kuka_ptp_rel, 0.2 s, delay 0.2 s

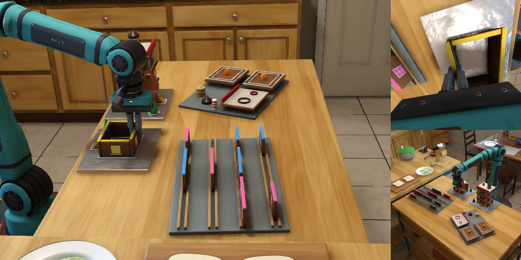R joints 3 -14 117 0 77 -106, 508 -22 923, 0 0 -100, -97 -23 0, 8. Base. Camera 1120 -1228 1597, -30 84 -45, 95 31 -5

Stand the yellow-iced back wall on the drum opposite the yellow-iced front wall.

PTP_REL {A1 0.08, A2 -0.05, A3 0.09, A4 0.00, A5 -0.04, A6 -0.08}
GRIP(7.9)
